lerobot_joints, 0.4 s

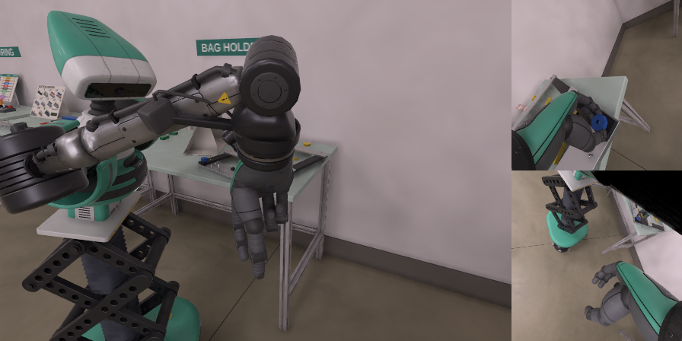R joints 141 61 -114 53 115 -115 -104, 472 -525 305, 6 -34 -94, -16 92 -35, 44, tips 15 17 124, 24 76 125, 6 77 126, -10 40 66, -22 39 60. L joints 119 72 -123 123 48 -64 81, 504 285 44, 0 1 -100, -96 -29 0, 24, tips 16 -28 123, 23 -69 125, 6 -65 124, -10 -41 57, -22 -42 51. Torso joints 197. Base. Camera 472 -823 545, 1 92 -38, 100 -2 -2
{"right_j1.pos": 140.7, "right_j2.pos": 61.4, "right_j3.pos": -114.5, "right_j4.pos": 52.8, "right_j5.pos": 115.1, "right_j6.pos": -115.0, "right_j7.pos": -104.4, "right_grip.pos": 46, "right_thumb_x.pos": 15.3, "right_thumb_y.pos": 17.0, "right_thumb_z.pos": 124.2, "right_index_x.pos": 24.0, "right_index_y.pos": 76.3, "right_index_z.pos": 125.3, "right_middle_x.pos": 5.9, "right_middle_y.pos": 76.7, "right_middle_z.pos": 125.6, "right_ring_x.pos": -9.9, "right_ring_y.pos": 40.3, "right_ring_z.pos": 66.3, "right_little_x.pos": -21.6, "right_little_y.pos": 38.8, "right_little_z.pos": 59.7, "left_j1.pos": 119.4, "left_j2.pos": 71.6, "left_j3.pos": -123.5, "left_j4.pos": 123.3, "left_j5.pos": 47.9, "left_j6.pos": -64.1, "left_j7.pos": 81.4, "left_grip.pos": 25, "left_thumb_x.pos": 15.9, "left_thumb_y.pos": -28.5, "left_thumb_z.pos": 123.5, "left_index_x.pos": 23.2, "left_index_y.pos": -68.7, "left_index_z.pos": 125.0, "left_middle_x.pos": 5.6, "left_middle_y.pos": -65.5, "left_middle_z.pos": 124.5, "left_ring_x.pos": -9.9, "left_ring_y.pos": -41.4, "left_ring_z.pos": 56.7, "left_little_x.pos": -21.7, "left_little_y.pos": -41.5, "left_little_z.pos": 51.1, "t1.pos": 197.1, "forward.pos": 0.0, "left.pos": 0.0, "turn_left.pos": 0.0}

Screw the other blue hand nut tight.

{"right_j1.pos": 140.8, "right_j2.pos": 61.5, "right_j3.pos": -114.5, "right_j4.pos": 53.0, "right_j5.pos": 115.0, "right_j6.pos": -115.0, "right_j7.pos": -104.4, "right_grip.pos": 46, "right_thumb_x.pos": 15.3, "right_thumb_y.pos": 17.0, "right_thumb_z.pos": 124.2, "right_index_x.pos": 24.0, "right_index_y.pos": 76.3, "right_index_z.pos": 125.3, "right_middle_x.pos": 5.9, "right_middle_y.pos": 76.7, "right_middle_z.pos": 125.6, "right_ring_x.pos": -9.9, "right_ring_y.pos": 40.3, "right_ring_z.pos": 66.3, "right_little_x.pos": -21.6, "right_little_y.pos": 38.8, "right_little_z.pos": 59.7, "left_j1.pos": 119.8, "left_j2.pos": 79.9, "left_j3.pos": -123.1, "left_j4.pos": 116.3, "left_j5.pos": 75.6, "left_j6.pos": -40.2, "left_j7.pos": 18.4, "left_grip.pos": 9, "left_thumb_x.pos": 16.9, "left_thumb_y.pos": -54.7, "left_thumb_z.pos": 113.9, "left_index_x.pos": 22.2, "left_index_y.pos": -52.4, "left_index_z.pos": 120.5, "left_middle_x.pos": 5.4, "left_middle_y.pos": -52.7, "left_middle_z.pos": 119.5, "left_ring_x.pos": -10.3, "left_ring_y.pos": -42.8, "left_ring_z.pos": 55.7, "left_little_x.pos": -21.2, "left_little_y.pos": -41.1, "left_little_z.pos": 51.1, "t1.pos": 197.1, "forward.pos": -0.1, "left.pos": -0.1, "turn_left.pos": 0.0}
